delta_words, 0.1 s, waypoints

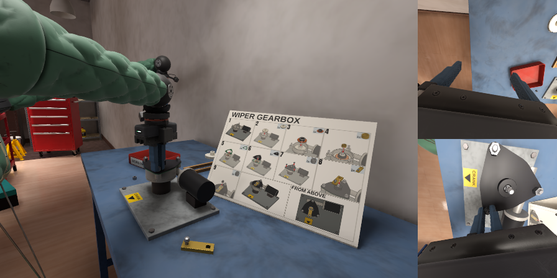R -138 205 547, 0 100 0, 58 0 81, 12. L -259 59 1185, 0 100 0, 44 0 -90, 110. Camera 1183, 1 22 98, 100 -3 0

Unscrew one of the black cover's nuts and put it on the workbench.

R right 0 ccw 38 close 4 L left 1 away 1 tipaway 0
